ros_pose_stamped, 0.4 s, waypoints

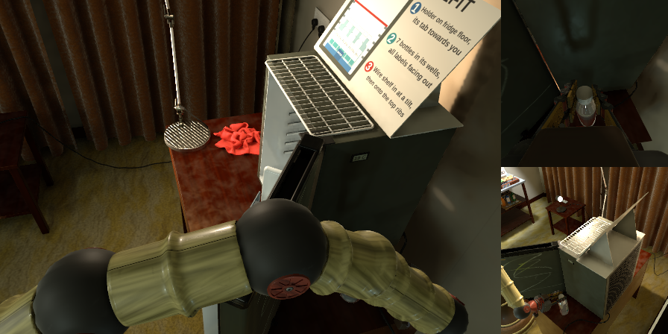R 766 -102 985, 34 76 -55, 91 -42 -1, 31. Base. Camera 193 -358 1780, 45 57 -69, 81 -59 5
pose: {position: {x: 0.7660, y: -0.1023, z: 0.9846}, orientation: {x: -0.741, y: -0.473, z: -0.398, w: 0.261}}
gripper: {position: 0.0307}
base: {forward: 0.0000, left: 0.0000, turn_left: 0.000}

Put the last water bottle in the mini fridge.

pose: {position: {x: 0.7680, y: -0.1341, z: 0.9978}, orientation: {x: -0.825, y: -0.307, z: -0.442, w: 0.172}}
gripper: {position: 0.0199}
